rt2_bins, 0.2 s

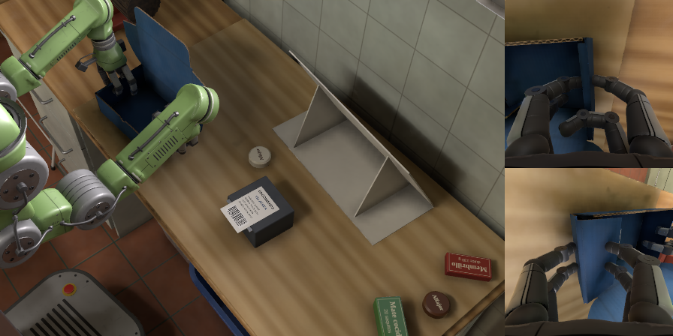R 495 -113 79, 5 49 -87, 8 86 50, 41, tips 18 -25 146, 18 32 145, -18 33 146, -18 -25 147. L 525 125 59, 0 -10 -99, 17 98 -10, 4, tips 19 9 140, 18 -11 135, -18 -41 146, -18 -23 92. Base. Camera -92 -913 1298, 43 39 -82, 67 -75 0

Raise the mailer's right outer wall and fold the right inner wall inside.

0 128 130 125 104 130 128 201 128 129 128 128 128 128 128 128 128 128 129 129 128 128 128 128 128 128 255 128 128 128 128 128 128 128 128 128 128 128 128 128 128 128
